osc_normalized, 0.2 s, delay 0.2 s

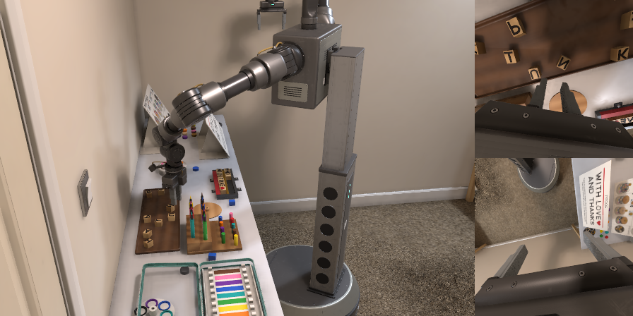R 342 -352 1389, 0 0 -100, 84 54 0, 110. L 395 490 850, 0 0 -100, 6 -100 0, 28. Base. Camera -449 1698 1706, 39 -82 -42, -90 -43 -1

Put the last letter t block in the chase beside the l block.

[0.000, 0.000, 0.000, 0.000, 0.000, 0.000, -1.00, 0.039, 0.203, -0.053, 0.004, -0.006, 0.163, 0.50, 0.000, 0.000, 0.000]
